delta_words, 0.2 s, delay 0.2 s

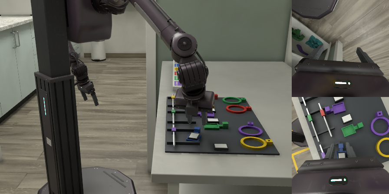R 159 428 999, 17 87 47, 94 0 -35, 35. L -328 667 1852, 22 96 19, -65 0 76, 110. Base. Camera 1305, 0 33 94, 100 1 0

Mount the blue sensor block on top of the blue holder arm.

R right 1 down 21 away 1 L right 0 B500500500
